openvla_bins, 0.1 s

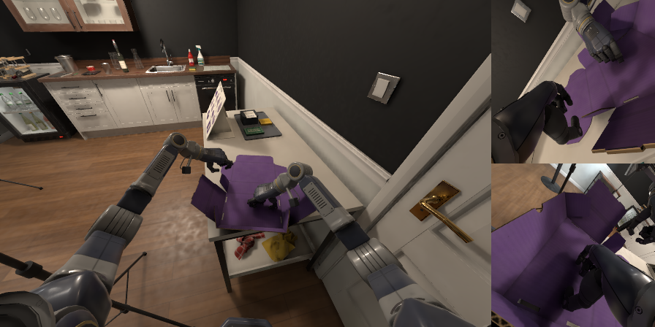R 71 190 693, -1 76 65, -100 -5 4, 32, tips 16 15 107, 16 80 109, 6 44 74, -10 41 66, -21 39 59. L -103 30 741, 19 57 80, -97 26 5, 13, tips 17 -27 107, 17 -67 108, 6 -43 74, -10 -40 66, -22 -39 60. Base. Head 3 40. Camera 591, 0 -77 -64

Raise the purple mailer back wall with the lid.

128 128 128 128 128 128 85 128 128 128 128 128 128 128 128 128 128 128 128 128 128 128 128 132 132 128 128 128 34 128 128 128 128 128 128 128 128 128 128 128 128 128 128 128 128 128 128 128 128
